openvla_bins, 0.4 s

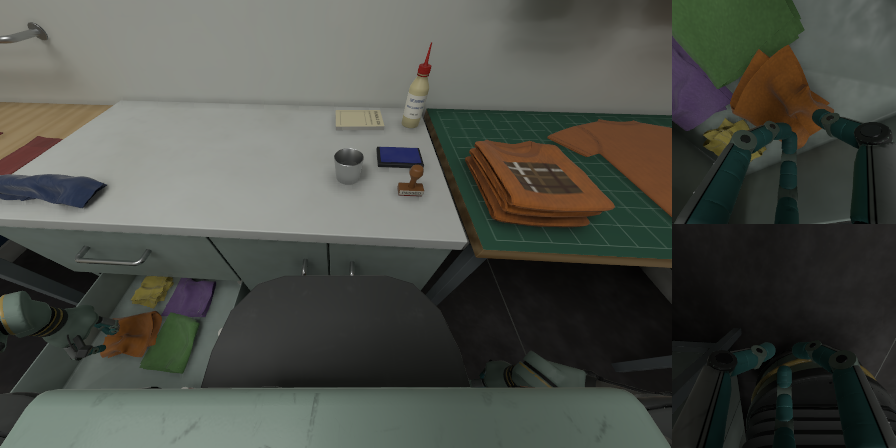R 418 456 637, 0 62 79, -50 68 -54, 24, tips 0 -20 147, 18 10 146, -17 10 147. L -637 301 635, 1 52 86, -16 85 -51, 22, tips 0 44 146, 5 4 144, -6 4 145. Base. Head 0 52. Camera 762, 0 -62 -79

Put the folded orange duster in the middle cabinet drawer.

128 128 128 128 128 128 43 128 128 128 128 128 128 128 128 128 138 118 116 126 139 146 54 128 128 128 128 128 128 128 128 128 128 128 128 128 128
